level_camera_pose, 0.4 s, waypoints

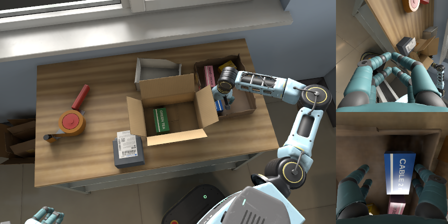R 238 1127 488, 0 100 0, -98 0 -19, 95, tips 19 -56 131, 19 55 131, -19 55 131, -19 -55 131. L -350 887 -7, 24 82 52, 34 -57 74, 0, tips 19 5 130, 19 -8 130, -19 -7 130, -19 6 130. Base. Camera 1156, 0 93 36, 100 0 0
R559782372500600500402500481095t500500500i500500500m500500500r500500500 L413722248524582552534443574000t500500500i500500500m500500500r500500500 B500500500

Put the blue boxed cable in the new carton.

R559782372500600500402500481065t500517500i500485500m500485500r500515500 Lt500497499i500503498m500503499r500496499
